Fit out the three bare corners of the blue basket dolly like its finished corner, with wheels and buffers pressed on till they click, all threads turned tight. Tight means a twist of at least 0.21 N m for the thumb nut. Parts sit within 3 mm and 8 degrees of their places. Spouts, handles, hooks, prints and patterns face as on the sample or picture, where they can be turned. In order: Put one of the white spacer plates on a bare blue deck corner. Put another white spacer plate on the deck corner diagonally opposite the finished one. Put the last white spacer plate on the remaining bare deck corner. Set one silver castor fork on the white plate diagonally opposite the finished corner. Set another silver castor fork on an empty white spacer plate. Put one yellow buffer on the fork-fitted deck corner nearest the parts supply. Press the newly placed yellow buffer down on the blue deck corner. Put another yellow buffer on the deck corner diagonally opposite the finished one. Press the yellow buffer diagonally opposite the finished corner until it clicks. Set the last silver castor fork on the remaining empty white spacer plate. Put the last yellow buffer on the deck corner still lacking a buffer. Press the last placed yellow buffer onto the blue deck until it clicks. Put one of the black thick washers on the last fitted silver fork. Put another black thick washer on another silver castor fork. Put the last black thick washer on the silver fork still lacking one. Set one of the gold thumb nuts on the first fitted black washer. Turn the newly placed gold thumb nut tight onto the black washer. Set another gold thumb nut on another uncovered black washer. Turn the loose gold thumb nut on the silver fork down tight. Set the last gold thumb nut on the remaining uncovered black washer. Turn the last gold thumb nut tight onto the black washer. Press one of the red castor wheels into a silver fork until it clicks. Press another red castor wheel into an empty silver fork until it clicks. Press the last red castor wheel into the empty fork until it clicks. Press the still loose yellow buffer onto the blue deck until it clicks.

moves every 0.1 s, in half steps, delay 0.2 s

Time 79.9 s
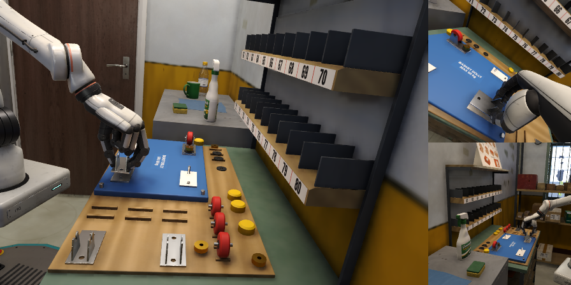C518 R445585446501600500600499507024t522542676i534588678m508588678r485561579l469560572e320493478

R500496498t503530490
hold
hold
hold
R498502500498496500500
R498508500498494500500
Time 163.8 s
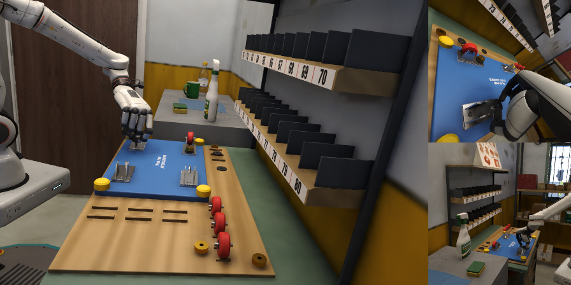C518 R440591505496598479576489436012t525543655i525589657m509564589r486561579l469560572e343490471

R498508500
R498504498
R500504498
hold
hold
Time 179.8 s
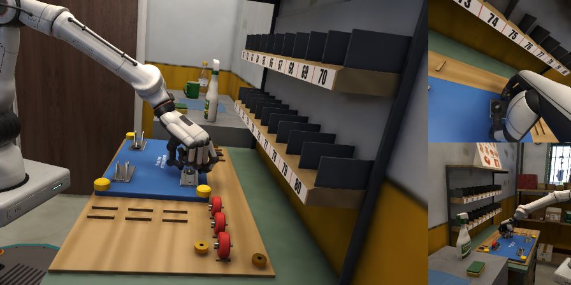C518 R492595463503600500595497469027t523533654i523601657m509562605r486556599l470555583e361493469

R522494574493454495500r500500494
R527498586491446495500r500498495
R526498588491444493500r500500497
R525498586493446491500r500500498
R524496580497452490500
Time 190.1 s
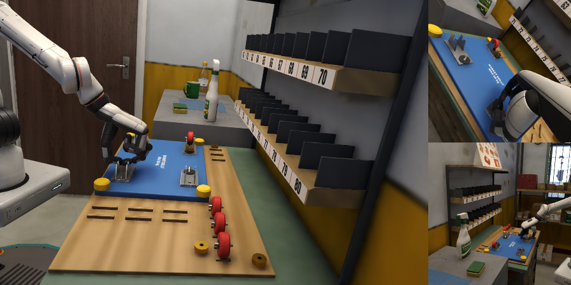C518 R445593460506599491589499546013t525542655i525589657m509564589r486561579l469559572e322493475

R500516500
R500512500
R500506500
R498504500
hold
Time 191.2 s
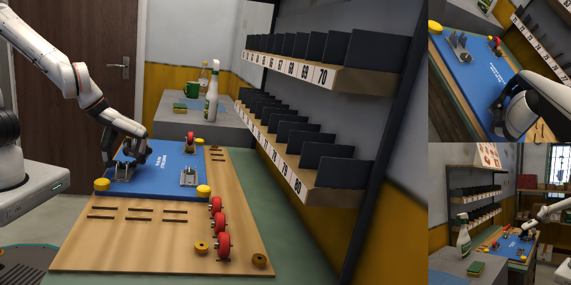C518 R445597460507599491589498545013t525542655i525589656m509564589r486561579l469559572e323492475

Rt500496500i500503500
Rt499490502i498511500m500499506r500500504l501497503
Rt499489502i498512500m500498510r500498505l500498504
Rt498490501i498511500m500498511r500497510l501497508
Rt498493500i499503501m499500508l500500505
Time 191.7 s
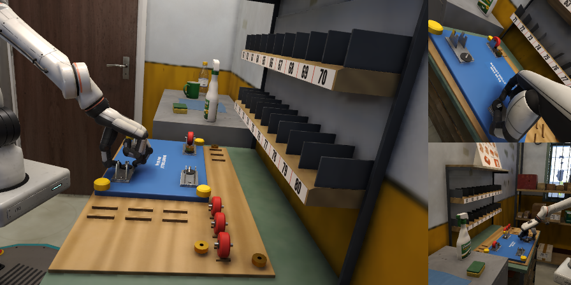C518 R445597460507599491589498545019t524538654i525593656m509563591r486561580l469559573e323492475

Ri500498501m499500506r500500505l501500503
Rt500498500r500500503l501500502
R500496500i500497500r500500503l501500502
R500488500t500500501m500500501l500500502
R500476500t500503500r500499502l500500502
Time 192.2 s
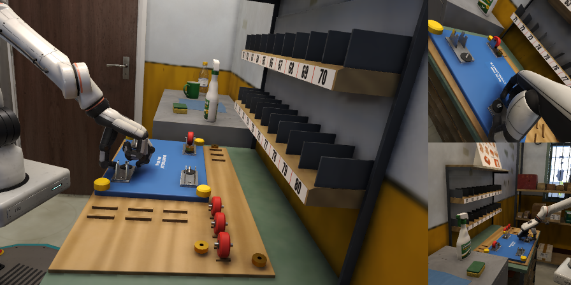C518 R445597460506599491589499546030t522529654i523600657m508562605r486558591l470556581e323492475

R498464498t501505500
R498464498l501499502
R500474498
R500486500
R500492500
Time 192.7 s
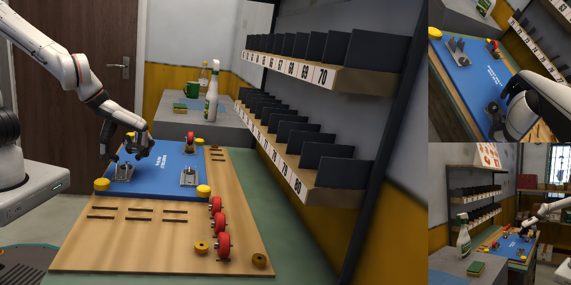C518 R445590460507599491589498545026t523533655i523599657m508562605r486557594l469556584e320493476

hold
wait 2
Rt500500501i500502502m500500501
Rt500492511i500512513m500501516
Rt501475521i503530521m498515545
Rt503461519i504541516m499555565
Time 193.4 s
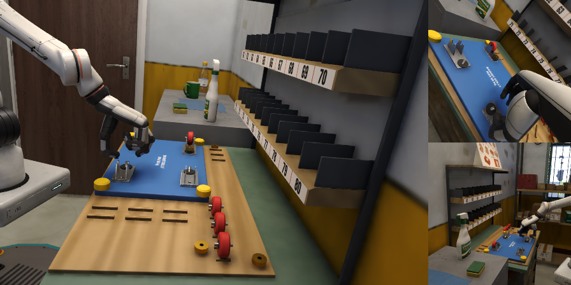C518 R445588460506599491589498545026t524533655i523600657m508561605r486557594l470555584e319493476

Rt499463509i507533506m501582553
Rt497475500i508516500m502561525
Ri506505499m502534503
Rm501513499
hold
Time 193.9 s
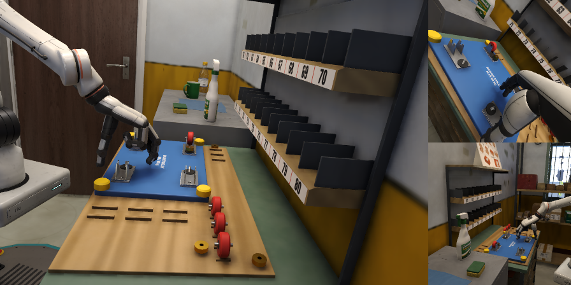C518 R445588460506599491589499546132t523488676i530647677m508636679r486557594l470555584e320493476

Rt499501500i501500500m500498500
R501496496t499507502i501496500m500489500
R503490494t500512501i501491499m500488500
R506486487502504500500t500515501m500488500
R509486475502506500500t500511500m500488500
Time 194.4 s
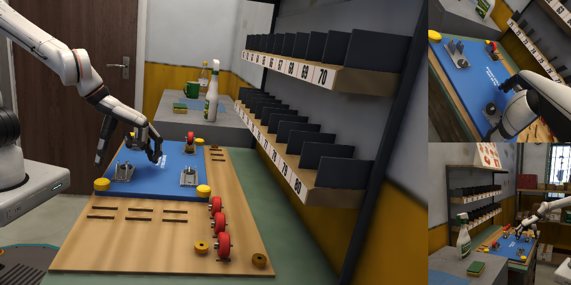C518 R445588460506599491589498546134t521486676i533641679m509643678r486557594l470555584e320493476

R520488454504512501500t500510500i500495499m500488500
R533488436506518501500t500511500i500489500m500488500
R544492425508522499500t500511500i500487500m500488500
R551492422508526499500t500510500i500488500m500488500
R559490421506528497500t500510500i500487500m500488500
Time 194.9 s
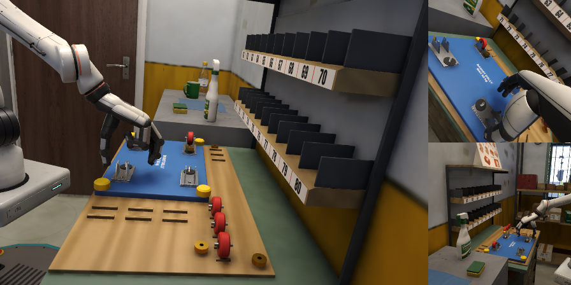C518 R450585451505600494593497537098t522506677i534629678m509623678r486557594l470555584e326492475

R571488421507532495500t500496500i500487500m500488500
R584488418507536495500i500488500m500488500
R592486420509540495500i500488500m500495500
R597486422509542491500i500495500m500496500
R599486423508542489500i500495500m500498500
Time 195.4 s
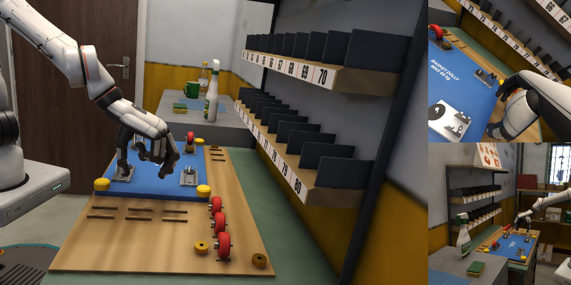C518 R467583429506600501599494510073t521511677i534608678m509604678r486557594l470555584e344490468

R601486425506540489500t500510500m500495499r500500499l500500499
R603484427504540488500t500503500i500499500m500499500r500501500l500500501
R600488429504542486500t500506500i500499500l500500501
R600490431504542486500t500508499r500500501
R589496439502536486500t500514500
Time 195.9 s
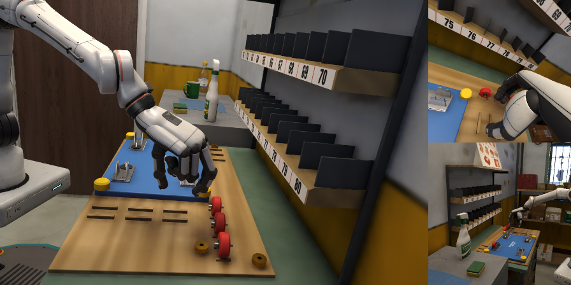C518 R497579406514599506594489468064t521514677i534600678m509598678r486557593l470555584e368496455

R578500448500530486500t500515500
R564506456500522488500t500507500i499497500m500498500r500500499l501500499
R554510461499516490500t501522495i498488497m500489496r500501496l501501497
R545516464497510492500t500503500i500501500m500501500r500500499l501500500
R541520465t500508499i500499500m500499500l500500499
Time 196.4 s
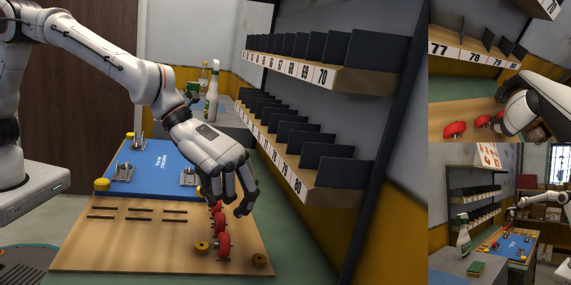C518 R517580392523597505582483445048t522529677i534599678m509599678r486557594l470555585e381503449

R539526463497500496500t499493502i501507502m500507502r500500502l500499502
R540530461497496496500l500500501
R533532464497494496500
R526530469497494496500
R517522480497496496500
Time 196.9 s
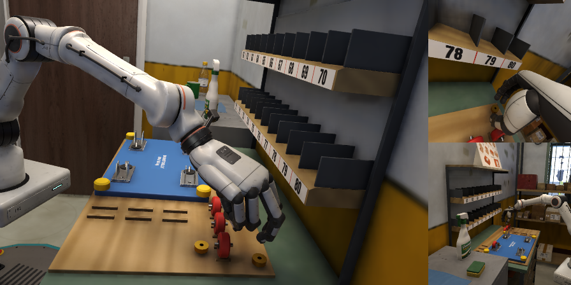C518 R528587381527596503579480442041t521535676i533598678m509598678r486557594l470555585e392512442

R509514491
R502508498
R500502500
hold
R498498502500498500500
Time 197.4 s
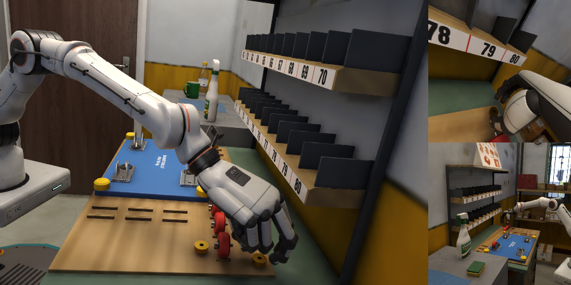C518 R533593376528596503581478445044t521534676i533599678m509599678r486557594l470556585e396518438

R498498502
hold
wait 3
R498496502
hold
hold
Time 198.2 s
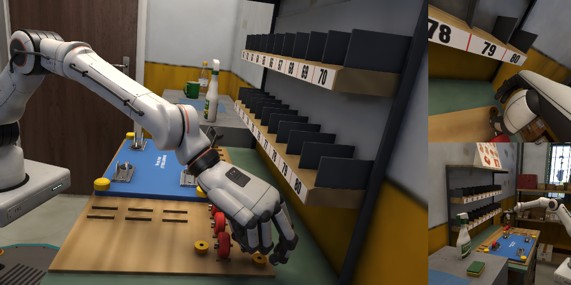C518 R533593376528596503581478446044t521534676i533599678m509599678r486557594l470556585e397518438

hold
R502504502499502510500
R506512503497502520500
R510520503496502530500
R508522501495502536500
R506516501496502530500
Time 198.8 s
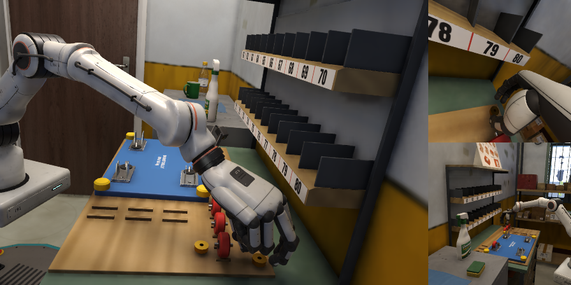C518 R533594376521598502582483445044t521534676i533599678m509599678r486557594l470556585e399520438

R502508500498502518500
R498502500499500508500
R498502500499500504500
hold
hold
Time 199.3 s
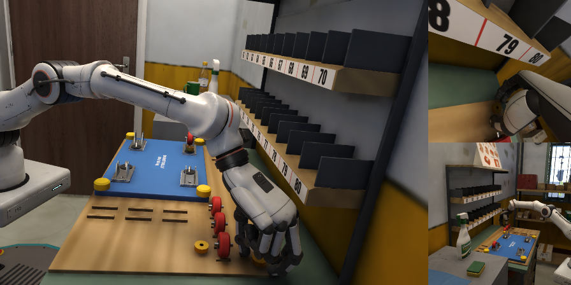C518 R533598376500600500583500444044t521534676i533599678m509599678r486557594l470556585e409534436

hold
Rt500504500i500494499m500495500
hold
Rt500504500i500495500m500495500
Rt500505500i500501500m500495500
Ri500503500m500495500
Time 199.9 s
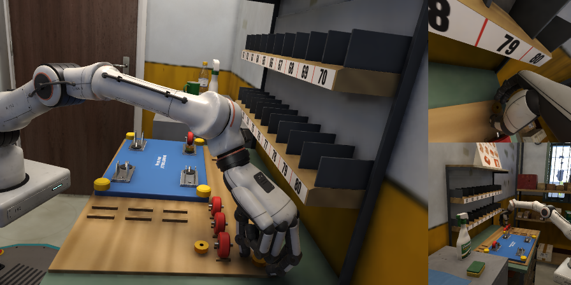C518 R533598376499600500583501444038t522535677i534596678m509595678r486557594l470556585e410535436

Rt500505500m500495500
Rt500506500m500495500
Rt500506500m500495500
R500502500t500507499m500495500
Rt500508499m500495500
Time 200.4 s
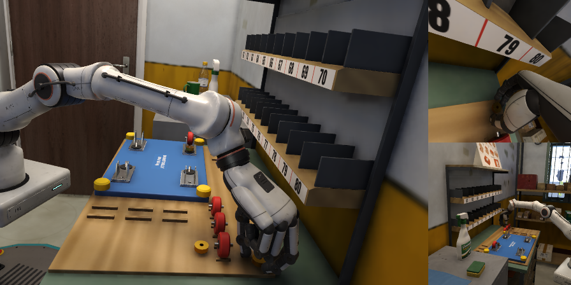C518 R533598376499600500583501444034t522537677i534597678m509588678r486557594l470556585e410535436

Rt500509499m500495500
Rm500495500
Rt500506498i500499500m500499499
Rt501514496i499495499m500496497r500500497l500500497
Rt502521493i499491498m499492495r500500496l501500496
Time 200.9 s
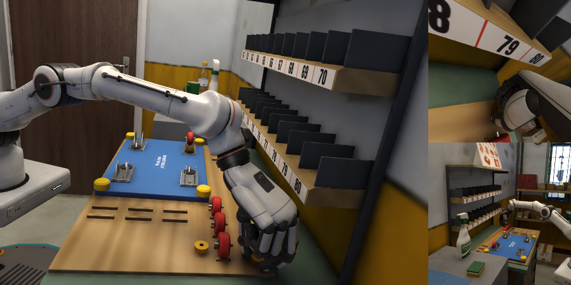C518 R533598376499600500583501444027t521541678i534597678m509582679r486557594l470556585e410535436

Rt502522493i499492498m499490495r500500496l501501496
R496498499t501519495m499489496r500500496l501501496
R490490501t499517495i500496499m500488495r500500496l501501496
R486488498503510496500t498514496i500497499m500489495r500500496
R492492499505526493500t497509498i500498500m500490496r500501496l500501497
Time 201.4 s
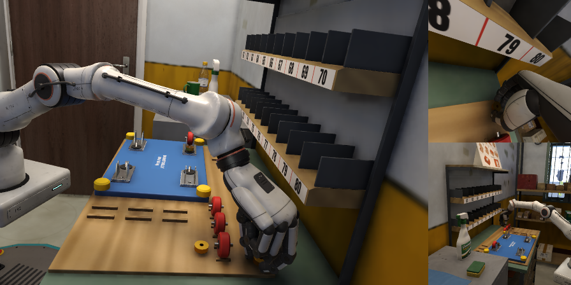C518 R533598376499600500583501444019t524547676i533591677m508584678r486557588l470557579e409533436

R497498506510538489500t497511497m499489495r499501496l500501497
R499498520510544485500t498514496i499497499r499501496l500501497
R491482539508538485500t499517495i499497499m499488495r499501497l500501497
R477460566506522489500i499496499r500502497l500501498
R464442584503504494500t499518494i500495499m500486494
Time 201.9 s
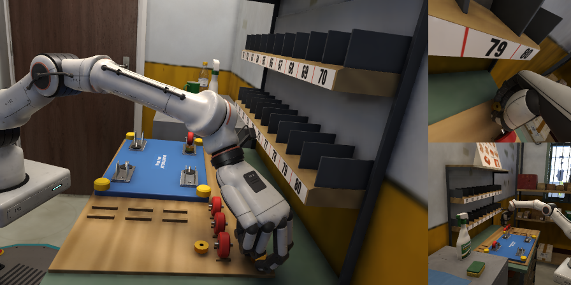C518 R532598377508600506566499425019t523546676i533590677m509583678r486558583l470558575e407528439

R455436597500490498500r500502499l500501499
R446440602500478500500
R442448603499472504500
R437458607499466506500
R433468610501462506500
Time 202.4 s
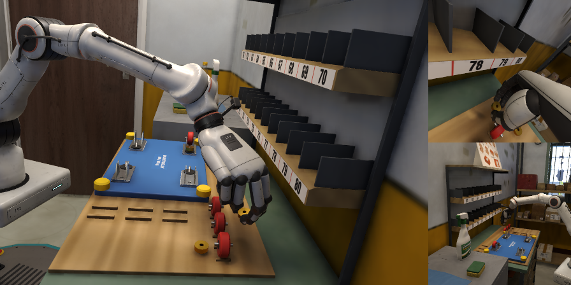C518 R522583402515599508566496425019t523546676i533590677m509583678r486560580l469560572e387505454

R429476607499460506500
R425482607499458506500
R423486607499458506500t498518495r499501499
R419492604499456506500
R417496604497456506500
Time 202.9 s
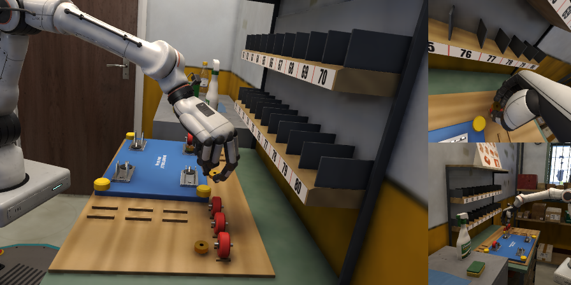C518 R506577429509599509586497449019t523546676i533590677m510583678r486560580l469560572e370496462

R415500604497454506500
R416502600497454506500
R414506597499454504500
R414508597499454504500
R414510599497454504500
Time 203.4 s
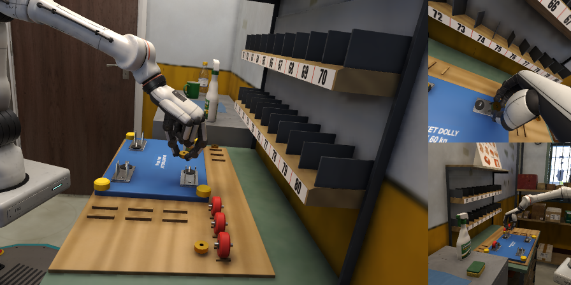C518 R484576457502600506599499487019t523546676i533590677m510583678r485561579l469560572e348491468

R414510599498454502500
R412512599498454502500
R412512597500454502500
R415512593500454502500
R422510584500458502500
